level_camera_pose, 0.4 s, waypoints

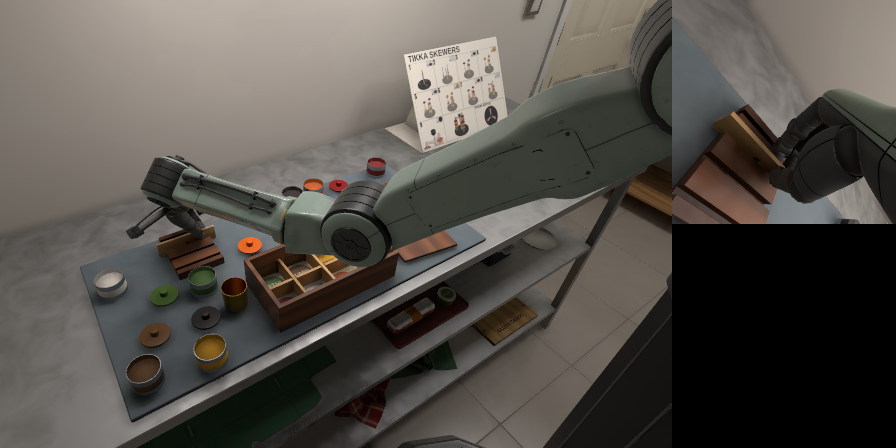R -278 651 745, 28 94 19, -56 0 83, 1, tips 20 46 148, 31 65 150, 8 66 149, -13 49 76. Base. Camera 704, 3 64 77, 100 -5 0
R430663436528594519444500583001t500500500i500500500m500500500r500500500 B500500500

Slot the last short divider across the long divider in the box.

R433656436529594520442501582000t501514495i499493497m499492496r500501495 B500500501
